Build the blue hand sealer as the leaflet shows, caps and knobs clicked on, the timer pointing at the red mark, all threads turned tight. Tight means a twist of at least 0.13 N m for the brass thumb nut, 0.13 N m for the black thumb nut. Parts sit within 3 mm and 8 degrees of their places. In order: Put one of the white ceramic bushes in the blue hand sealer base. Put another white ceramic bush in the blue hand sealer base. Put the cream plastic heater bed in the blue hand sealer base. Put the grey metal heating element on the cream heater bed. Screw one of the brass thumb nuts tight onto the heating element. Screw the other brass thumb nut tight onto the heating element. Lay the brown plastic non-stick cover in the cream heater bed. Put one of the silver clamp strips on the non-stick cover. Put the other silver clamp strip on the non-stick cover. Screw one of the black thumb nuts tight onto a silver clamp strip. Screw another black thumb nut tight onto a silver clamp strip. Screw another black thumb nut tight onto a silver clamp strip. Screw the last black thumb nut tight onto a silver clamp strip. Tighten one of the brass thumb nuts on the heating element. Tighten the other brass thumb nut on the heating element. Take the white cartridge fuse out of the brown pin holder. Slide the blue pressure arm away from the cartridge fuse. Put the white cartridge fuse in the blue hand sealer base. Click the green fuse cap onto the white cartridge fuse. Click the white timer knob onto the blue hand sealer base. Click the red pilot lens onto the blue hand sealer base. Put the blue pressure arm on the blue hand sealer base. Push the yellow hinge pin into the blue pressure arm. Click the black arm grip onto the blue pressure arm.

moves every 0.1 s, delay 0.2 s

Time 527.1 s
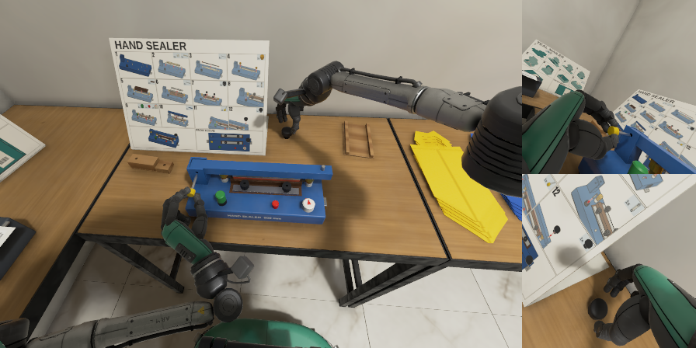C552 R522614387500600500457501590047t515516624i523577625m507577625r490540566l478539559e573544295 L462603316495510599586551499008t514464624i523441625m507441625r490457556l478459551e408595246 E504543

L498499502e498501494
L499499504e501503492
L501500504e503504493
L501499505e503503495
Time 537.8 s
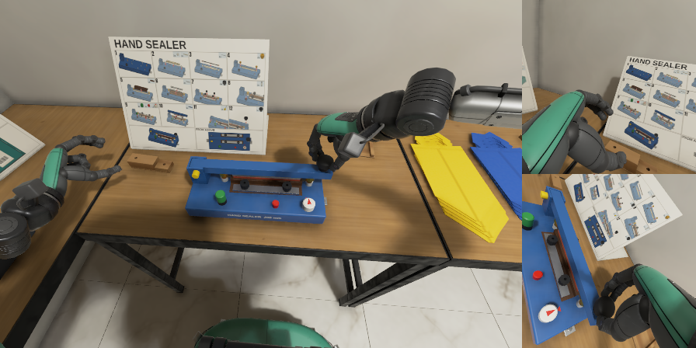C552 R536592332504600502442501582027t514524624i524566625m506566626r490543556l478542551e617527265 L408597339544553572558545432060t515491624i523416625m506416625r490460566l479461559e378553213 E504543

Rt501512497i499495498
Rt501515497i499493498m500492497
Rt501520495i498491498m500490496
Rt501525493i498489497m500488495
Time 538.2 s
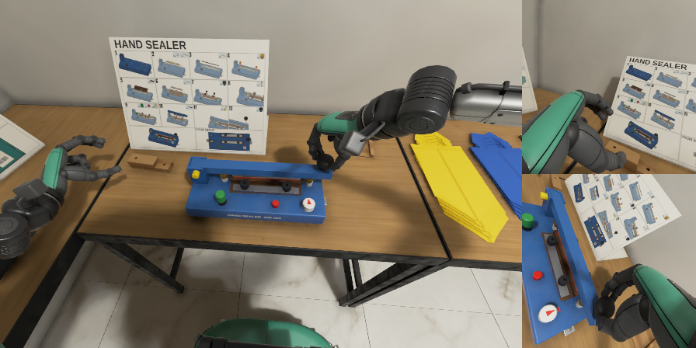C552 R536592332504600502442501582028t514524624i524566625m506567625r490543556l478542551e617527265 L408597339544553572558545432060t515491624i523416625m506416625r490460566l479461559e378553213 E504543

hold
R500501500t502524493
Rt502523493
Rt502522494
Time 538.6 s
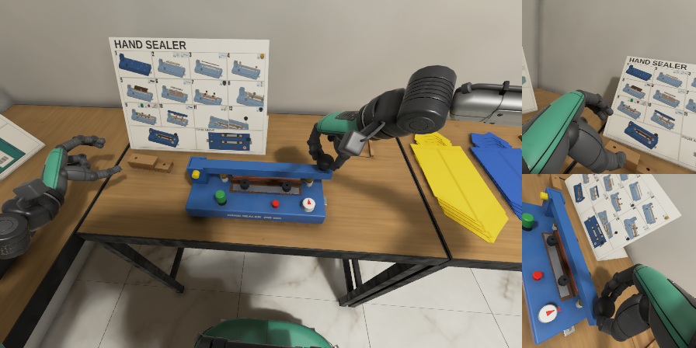C552 R536592332504600502442501582027t514524624i524566625m507567625r490543556l478542551e617527265 L408597339544553572558545432060t515491624i523416625m506416625r490460566l479461559e378553213 E504543

Ri499490498m499489496
Rt501521494
R500501499t502524493i498489497m499488495
R500503500t502523493
R500505500t502522494i498490497
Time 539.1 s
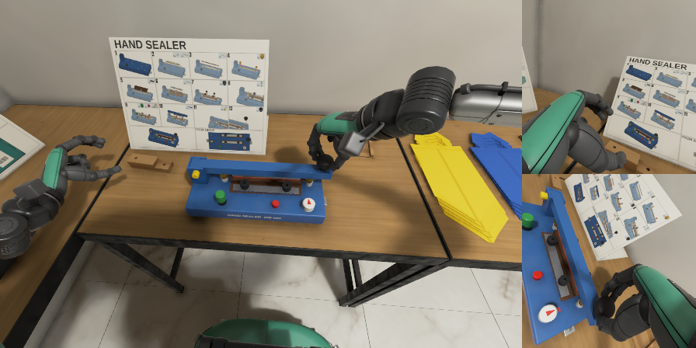C552 R536592332504600502442501582027t514524624i525566626m506566625r490543556l478542551e617527265 L408597339544553572558545432060t515491624i523416625m506416625r490460566l479461559e378553213 E504543

R500506500m500489496
R501508499t502525493m500488496
R501509500t502529491i498488496m500487495
R501511500t503532489i498486496m500485494
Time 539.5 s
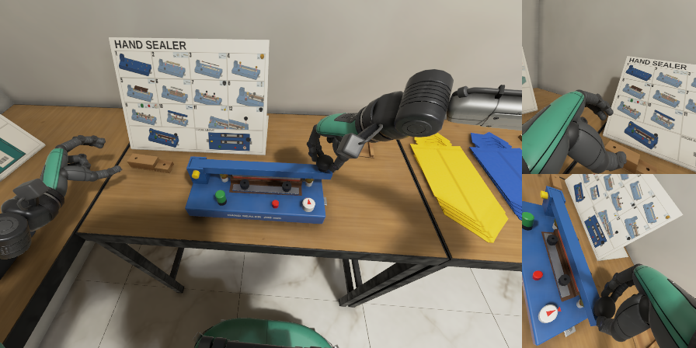C552 R536593332504600502442500582027t513524624i524565625m505566625r490543556l478542551e617527265 L408597339544553572558545432060t515491624i523416625m506416625r490460566l479461559e378553213 E504543

R501513500t504534488i498485495m500484493
R501514500t506535487i498485495
Rm500484494
Rt506536487
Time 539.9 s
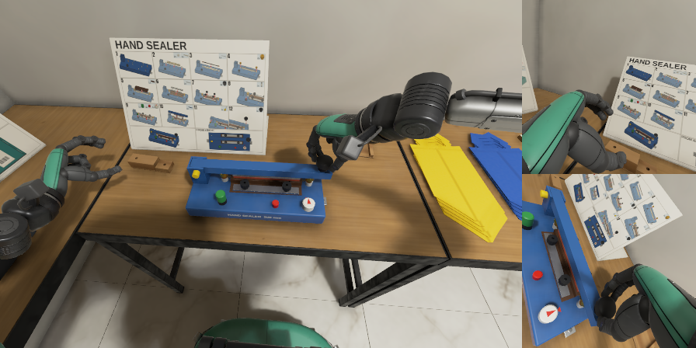C552 R536594333504600503442500582026t513524624i524565625m506566624r490543556l478542551e617528266 L408597340544553572558545432060t515491624i523416625m506416625r490460566l479461559e378553214 E504543

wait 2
R501512499t506534488i497486496
R501510499t505533489i497487496m499485495
R501508499
R502505500t505531490i498487496m500486495
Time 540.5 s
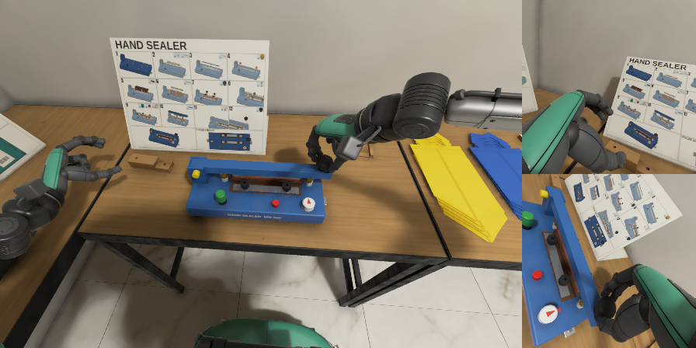C552 R536594333504600503442500582026t513524624i524565625m506566624r490543556l478542551e617528266 L408597340544553572558545432060t515491624i523416625m506416625r490460566l479461559e378553214 E504543

R502502500
R501500500t505530490i498488496
R501498500t504529491m500487495
R501497499t504528491
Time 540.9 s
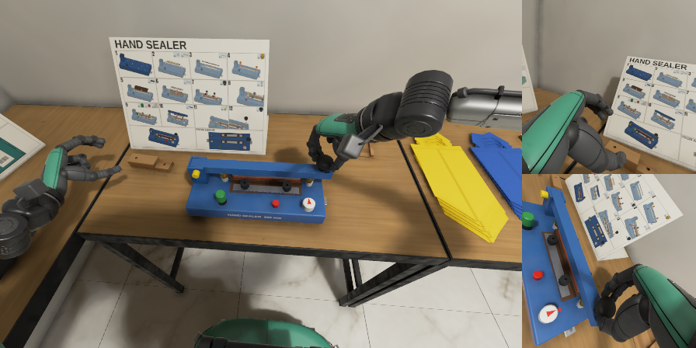C552 R536593332504600502442501582027t513524624i524565625m506566625r490543556l478542551e617527265 L408597339544553572558545432060t515491624i523416625m506416625r490460566l479461559e378553213 E504543

Rt503525493i499490497m500488496
Rt502520495i499492498m500490497
hold
Rt502519495
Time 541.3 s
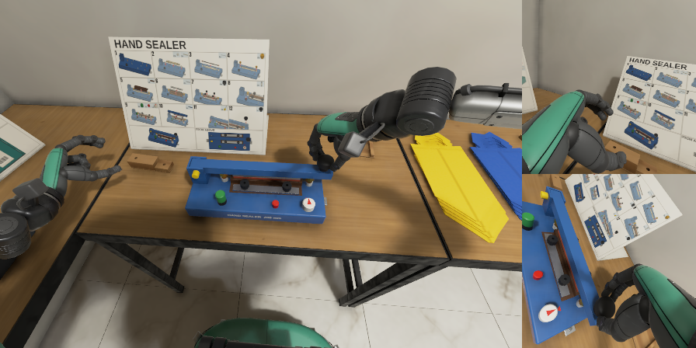C552 R536592332504600502442501582027t514524624i524566625m506566625r490543556l478542551e617527265 L408597339544553572558545432060t515491624i523416625m506416625r490460566l479461559e378553213 E504543

Rt502514497i499494498m500492497
Rt500505499i500498499m500497499
Rt500499500i500501500m500501500
Rt500499500i500501500
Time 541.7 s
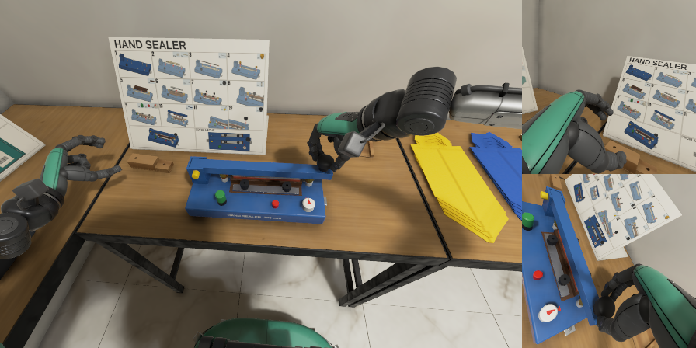C552 R536592332504600502442501582028t514523624i524566625m506567626r490543556l478542551e617527265 L408597339544553572558545432060t515491624i523416625m506416625r490460566l479461559e378553213 E504543

R500500500t500499500i500502500m500502500
Rt500498500i500502500m500502500
Rt500495500i500505500m500507500r500499501l500499501
Rt501494499i499508500m500508499r500499502
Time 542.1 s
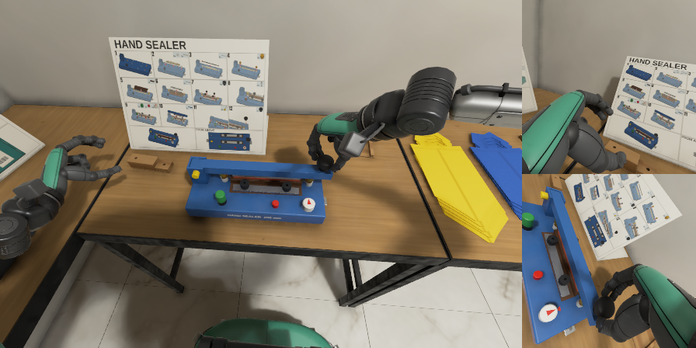C552 R536592332504600502442501582032t514522625i525569625m506569626r490543556l478542551e617527265 L408597339544553572558545432060t515491624i523416625m506416625r490460566l479461559e378553213 E504543

Rt501496500r500499505l501498505
Rt501499500r500499504l501499503
R500499500r500499506l501499506
R500494500r500499505
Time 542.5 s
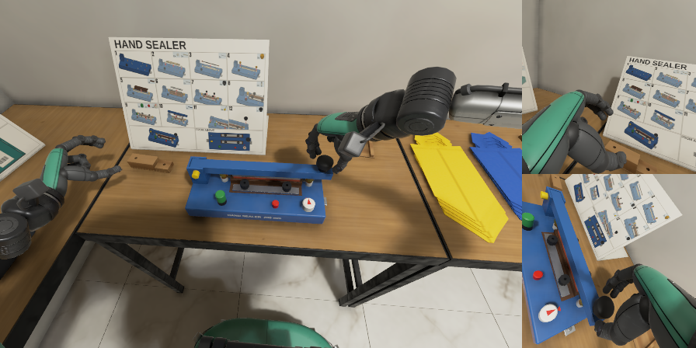C552 R536592332504600502442501582045t514516624i524576625m506577625r490542559l478540554e617527265 L408597339544553572558545432060t515491624i523416625m506416625r490460566l479461559e378553213 E504543

R499488501r500499505l500499504
R496486506499500501500r500500502
R492488511499500502500r500500501
R490493515499500503500e490493512
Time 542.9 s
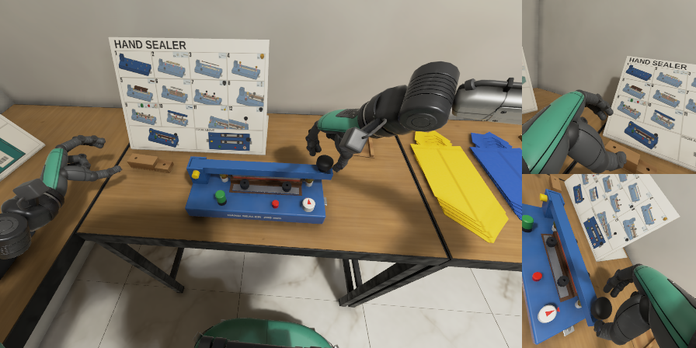C552 R535589332504600502442501582045t515517624i524577625m506577625r490540565l479539559e617526265 L408597339544553572558545432060t515491624i523416625m506416625r490460566l479461559e378553213 E504543

R490497514499500502500e489495513
R494499509499500501500
R498501503
hold
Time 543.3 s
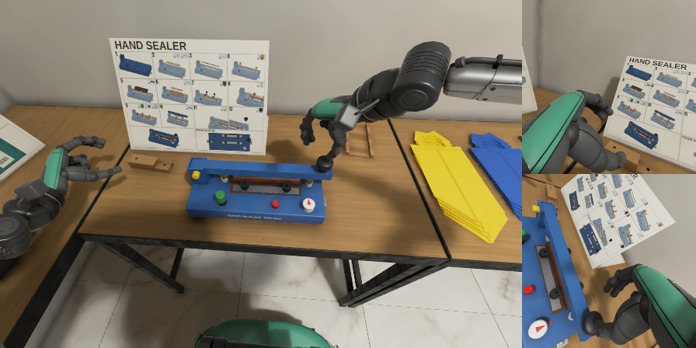C552 R532587338501600500442501582045t515517624i524577625m506577625r490540566l478539560e613525270 L408597340544553572558545432060t515491624i523416625m506416625r490460566l479461559e378554213 E504543

hold
R500503499
R500506499
R501507499
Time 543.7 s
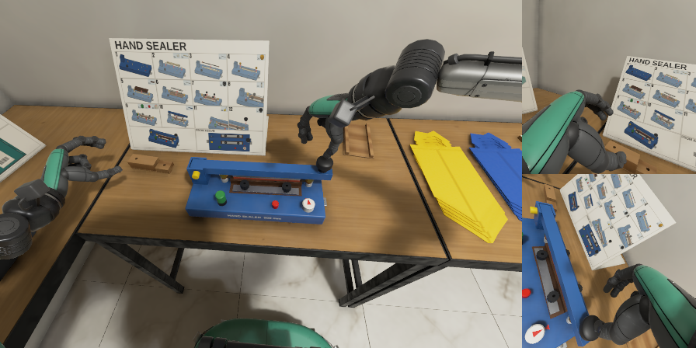C552 R531588338501600500442501582045t515517624i524577625m506577625r490540566l478539560e613525270 L408597340544553572558545432060t515491624i523416625m506416625r490460566l479461559e378554213 E504543

R501507499
R501509499
R500511500
R501513500
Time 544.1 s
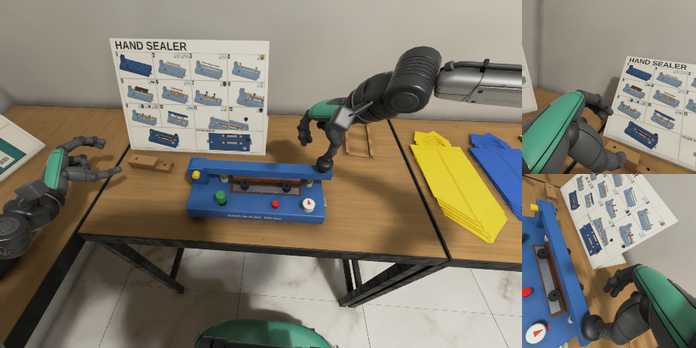C552 R531589338500600500442500582045t514517624i524577625m506577625r490540566l478539560e613526270 L408597340544553572558545432060t515491624i523416625m506416625r490460566l479461559e378554214 E504543

R501515500
Rt501502500
Rt502503501
hold
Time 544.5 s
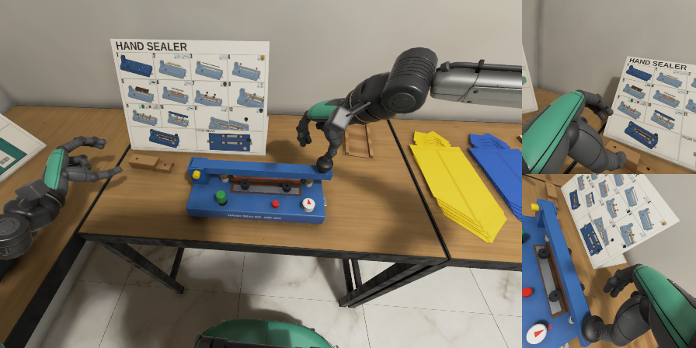C552 R531590339501600499442501581047t514515624i524577625m506577625r490540566l478539560e613526271 L408597340544553572558545432060t515491624i523416625m506416625r490460566l479461559e378554214 E504543

hold
R503510500t502504501
R503507500
R502503500t502504501
R501500500t502499501i500504500m500503500
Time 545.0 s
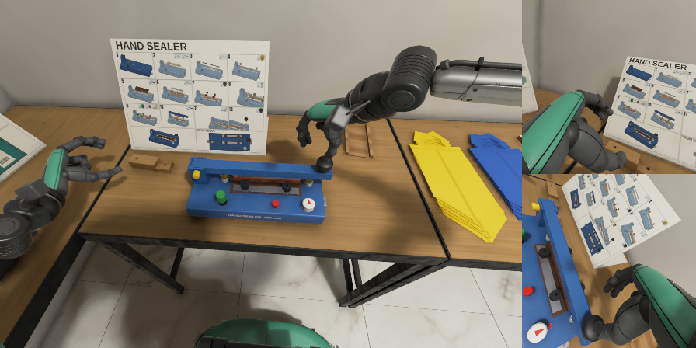C552 R531589338502600499442502581045t515517624i524577625m506577625r490540566l478539560e613526271 L408597340544553572558545432060t515491624i523416625m506416625r490460566l479461559e378554214 E504543

R501496500t502493500i500507500m500507500
R500492500t502491500
R500488500t500492499i500504500
R500488499t499497499
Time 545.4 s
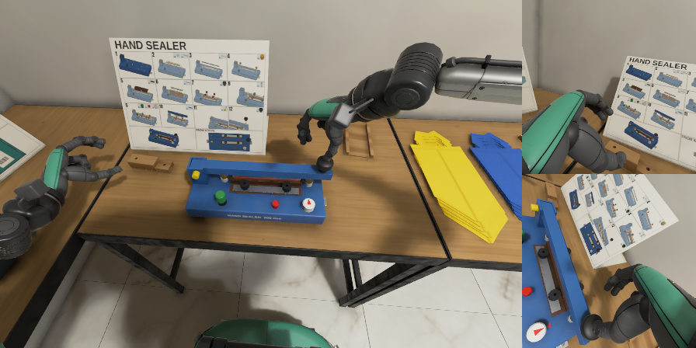C552 R532587338501600499442501582056t517512625i524583625m506583625r490540566l478539560e614525270 L408597339544553572558545432060t515491624i523416625m506416625r490460566l479461559e378553213 E504543

R500493500
R500497500t499500500
Rt499500500
hold
